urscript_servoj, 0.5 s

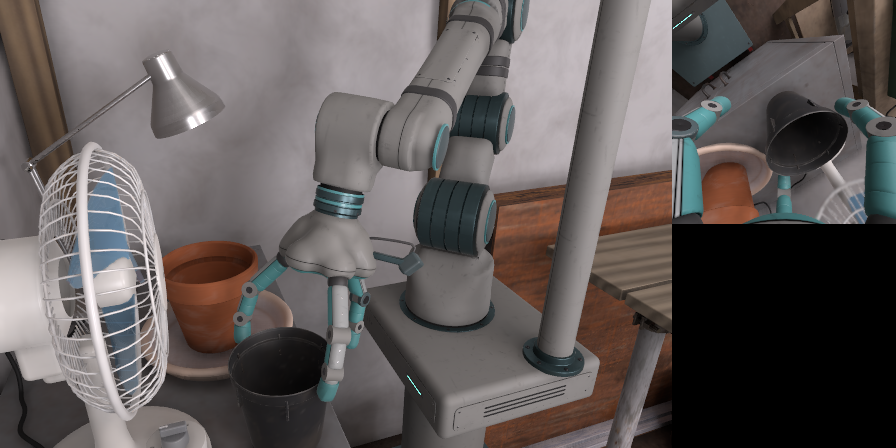R joints -44 -40 18 136 -6 48 18, 331 173 110, 28 15 -95, 83 46 32, 157, tips 0 -90 180, 75 44 181, -76 44 180. Camera 457 674 506, -29 -87 -40, -95 32 -1
servoj([-0.7626, -0.6898, 0.3080, 2.3719, -0.1070, 0.8422, 0.3195])
rq_move(38)
set_thumb([0.000, -0.090, 0.180])
set_index([0.075, 0.044, 0.181])
set_middle([-0.076, 0.044, 0.180])

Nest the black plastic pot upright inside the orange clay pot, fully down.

servoj([-0.7604, -0.6873, 0.3068, 2.3689, -0.1060, 0.8426, 0.3162])
rq_move(66)
set_thumb([0.000, -0.077, 0.179])
set_index([0.067, 0.038, 0.179])
set_middle([-0.067, 0.039, 0.179])
